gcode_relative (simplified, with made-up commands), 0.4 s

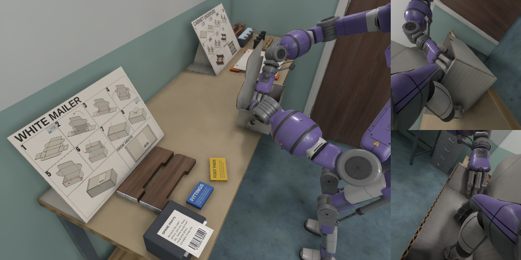R 465 -38 817, 1 0 -100, 10 100 0, 63, tips 15 8 124, 21 86 126, 3 87 125, -13 86 122. L 482 128 832, 46 -15 -88, -2 98 -17, 21, tips 16 -30 124, 21 -66 125, 4 -66 125, -13 -65 122. Base. Camera 318 951 1455, 34 -69 -63, -90 -43 -1

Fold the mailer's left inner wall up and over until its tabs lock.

T1 G91 G1 X0.0 Y0.0 Z0.0 A0.2 B0.2 C-0.1 S62.7
T2 G91 G1 X1.3 Y4.8 Z2.0 A1.1 B0.2 C-0.1 S5.0
T2 M100 (thumb) 1.0 -6.3 -3.3
T2 M100 (index) 0.4 3.0 -1.7
T2 M100 (middle) -0.4 3.1 -1.1
T2 M100 (ring) 0.6 2.6 -1.1
M100 (base) -0.1 -0.3 0.0
